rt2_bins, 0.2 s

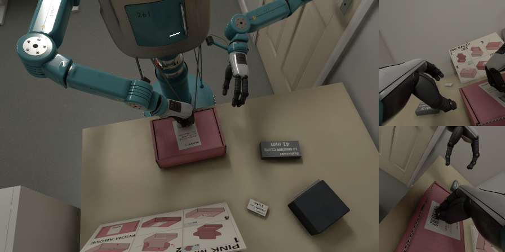R 477 28 100, 0 0 -100, 16 99 0, 0, tips 14 43 124, 19 51 125, 4 48 124. L 460 191 180, 53 -34 -78, -85 -21 -49, 70, tips 15 -4 125, 21 -89 125, 4 -89 126. Base. Camera 913 48 916, -45 0 -89, 15 99 -8

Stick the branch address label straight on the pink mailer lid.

0 127 128 121 128 128 128 255 128 128 128 128 128 128 128 128 128 128 128 128 128 128 128 69 128 128 128 128 128 128 128 128 128 128 128 128
